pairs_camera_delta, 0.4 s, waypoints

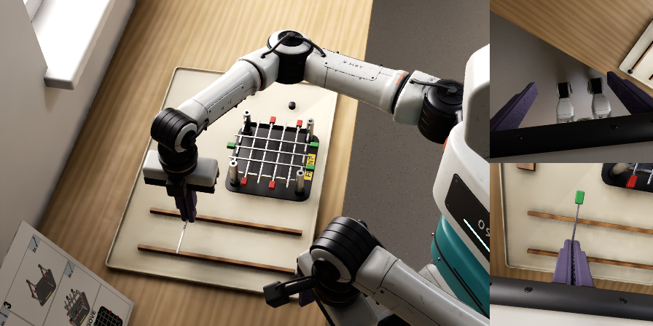R -110 100 1400, 3 60 80, 98 14 -14, 3. L 125 255 1047, 4 60 80, -44 -71 55, 128. Camera 1260, -4 -60 -80

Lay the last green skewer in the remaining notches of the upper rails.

R: position x=+39 y=-61 z=+6 rotation rx=-0.6 ry=-12.2 rz=-17.0 grip=-3 | L: position x=+0 y=+0 z=+0 rotation rx=+0.0 ry=-0.1 rz=-0.1
